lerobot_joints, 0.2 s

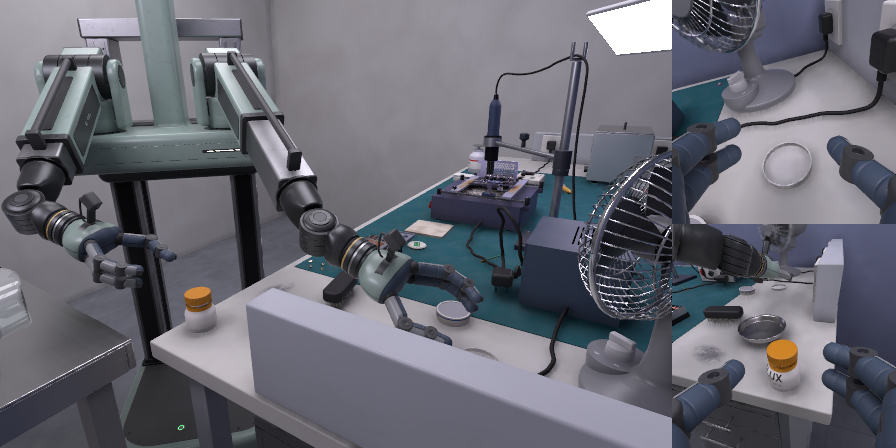R joints -1 60 24 88 -57 -25, 542 42 903, 44 85 -30, 89 -46 0, 61, tips 0 -40 145, 12 38 146, -12 38 146. L joints 15 65 183 85 27 -1, 746 471 866, 68 66 -33, 60 -75 -27, 67, tips 0 43 145, 12 -42 147, -12 -42 146. Torso joints 688. Camera 1202 224 1174, -93 17 -32, 19 98 -2
{"right_j1.pos": -0.8, "right_j2.pos": 60.0, "right_j3.pos": 23.8, "right_j4.pos": 87.7, "right_j5.pos": -57.2, "right_j6.pos": -25.1, "right_grip.pos": 48, "right_thumb_x.pos": 0.0, "right_thumb_y.pos": -39.7, "right_thumb_z.pos": 145.3, "right_index_x.pos": 11.5, "right_index_y.pos": 38.2, "right_index_z.pos": 146.0, "right_middle_x.pos": -11.5, "right_middle_y.pos": 37.8, "right_middle_z.pos": 146.3, "left_j1.pos": 14.9, "left_j2.pos": 65.5, "left_j3.pos": 183.4, "left_j4.pos": 85.0, "left_j5.pos": 27.5, "left_j6.pos": -0.6, "left_grip.pos": 53, "left_thumb_x.pos": 0.0, "left_thumb_y.pos": 42.9, "left_thumb_z.pos": 145.3, "left_index_x.pos": 11.5, "left_index_y.pos": -41.6, "left_index_z.pos": 146.7, "left_middle_x.pos": -11.5, "left_middle_y.pos": -41.6, "left_middle_z.pos": 146.4, "t1.pos": 688.4}

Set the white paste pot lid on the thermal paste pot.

{"right_j1.pos": -0.8, "right_j2.pos": 60.0, "right_j3.pos": 23.7, "right_j4.pos": 87.7, "right_j5.pos": -57.2, "right_j6.pos": -25.1, "right_grip.pos": 48, "right_thumb_x.pos": 0.0, "right_thumb_y.pos": -39.7, "right_thumb_z.pos": 145.2, "right_index_x.pos": 11.5, "right_index_y.pos": 38.6, "right_index_z.pos": 146.1, "right_middle_x.pos": -11.5, "right_middle_y.pos": 38.1, "right_middle_z.pos": 145.6, "left_j1.pos": 14.1, "left_j2.pos": 65.2, "left_j3.pos": 211.4, "left_j4.pos": 88.9, "left_j5.pos": 33.2, "left_j6.pos": 5.6, "left_grip.pos": 54, "left_thumb_x.pos": 0.0, "left_thumb_y.pos": 43.5, "left_thumb_z.pos": 145.3, "left_index_x.pos": 11.5, "left_index_y.pos": -42.2, "left_index_z.pos": 146.7, "left_middle_x.pos": -11.5, "left_middle_y.pos": -41.9, "left_middle_z.pos": 146.4, "t1.pos": 688.4}
